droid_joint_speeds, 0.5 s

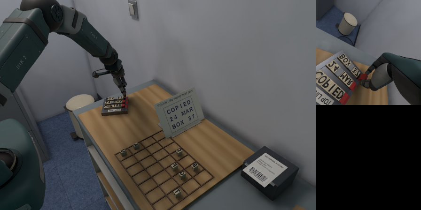R joints -39 58 79 15 -26, 573 407 72, 9 -27 -96, 50 85 -19, 8, tips 15 29 125, 15 61 126, 7 43 72. Torso joints 716. Base. Camera 207 -482 655, 43 69 -58, 82 -57 -6

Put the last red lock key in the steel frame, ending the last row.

[0.00, 0.05, -0.06, 0.05, 0.01, 1.00, 0.000, 0.000, 0.000, 0.000, 0.000, 0.000, 0.000, 0.000, 0.000, 0.000, 0.000, 0.000, 0.000]
